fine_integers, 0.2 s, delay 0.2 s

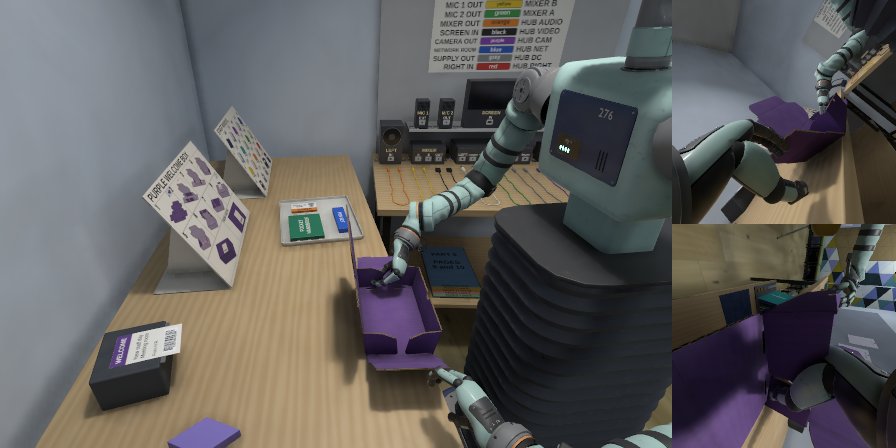R 443 -95 23, 75 -7 -66, 6 100 -3, 0, tips 13 33 104, 18 42 106, 6 43 104. L 401 260 61, 27 -61 -74, -30 68 -67, 44, tips 13 -11 104, 18 -67 105, 4 -68 105. Base. Camera 601 625 590, -8 -87 -48, -100 10 -2
44327,-9535,2292,582,22946,-664,0,1319,3298,10403,1792,4215,10551,553,4251,10365,40087,26047,6121,-5757,27404,-10552,4383,1270,-1117,10418,1788,-6725,10520,363,-6795,10483,0,0,0

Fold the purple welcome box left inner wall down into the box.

44308,-9629,1849,571,22882,-707,40,1958,6507,8593,1484,1898,9245,446,3485,9955,42487,20102,7251,-2358,27613,-13245,4441,1223,-1049,10438,1786,-6746,10521,361,-6814,10487,4,-9,1
